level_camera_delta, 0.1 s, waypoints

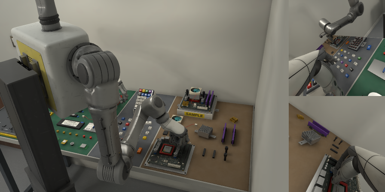R 99 842 965, 2 100 -1, 89 -2 -46, 0, tips 18 40 122, 19 60 122, 7 48 67, -11 46 60. L -216 747 1272, 1 100 0, -76 0 65, 104, tips 9 10 133, 25 -112 135, 7 -113 135, -11 -113 131. Base. Camera 880, -4 51 86, 100 7 0

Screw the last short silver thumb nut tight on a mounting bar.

R502502506500499500501t500499500i500502500m500500500r500499502 L501501502500500500500 B500500500
